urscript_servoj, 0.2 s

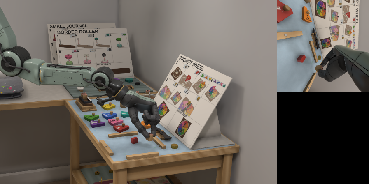R joints 27 21 70 5 -39 -61, 703 -330 64, 19 -61 -77, 96 29 1, 1, tips 19 40 148, 23 69 150, 8 53 82, -13 49 73. Torso joints 735. Base. Camera 226 -1812 690, 27 92 -29, 96 -27 4
servoj([0.4762, 0.3686, 1.2200, 0.0943, -0.6765, -1.0586])
rq_move(252)
set_thumb([0.019, 0.040, 0.148])
set_index([0.023, 0.069, 0.150])
set_middle([0.008, 0.053, 0.082])
set_ring([-0.013, 0.049, 0.073])
set_torso([0.735])
set_base([0.000, 0.000, 0.0000])

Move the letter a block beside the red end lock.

servoj([0.4031, 0.2965, 1.3402, -0.1890, -0.7325, -0.7110])
rq_move(255)
set_thumb([0.021, 0.059, 0.142])
set_index([0.025, 0.052, 0.144])
set_middle([0.008, 0.053, 0.079])
set_ring([-0.013, 0.050, 0.070])
set_base([0.000, 0.000, 0.0001])
